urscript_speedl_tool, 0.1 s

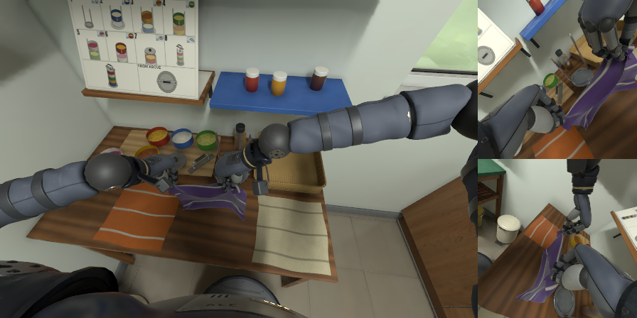R -27 477 270, 1 100 -1, -98 1 19, 0, tips 15 43 125, 21 55 127, 3 52 126, -13 47 122, -28 49 110. L -204 493 297, -1 100 0, -32 0 -95, 0, tips 15 -37 125, 22 -51 126, 4 -49 125, -12 -47 122, -27 -49 109. Base. Head 8 52. Camera 751, 0 79 62, 100 0 0

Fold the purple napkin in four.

speedl(in_tool([0.000, 0.000, 0.000, 0.00, 0.00, 0.00]), a=5) # right
rq_move(255) # right
set_thumb([0.000, 0.000, 0.000]) # right
set_index([0.000, 0.000, 0.000]) # right
set_middle([0.000, 0.000, 0.000]) # right
set_ring([0.000, 0.000, 0.000]) # right
set_little([0.000, 0.000, 0.000]) # right
speedl(in_tool([0.000, 0.000, 0.000, 0.00, 0.00, 0.00]), a=5) # left
rq_move(254) # left
set_thumb([0.000, 0.000, 0.000]) # left
set_index([0.000, 0.000, 0.000]) # left
set_middle([0.000, 0.000, 0.000]) # left
set_ring([0.000, 0.000, 0.000]) # left
set_little([0.000, 0.000, 0.000]) # left
set_base([0.000, 0.000, 0.00])
set_head([0.00, 0.00])
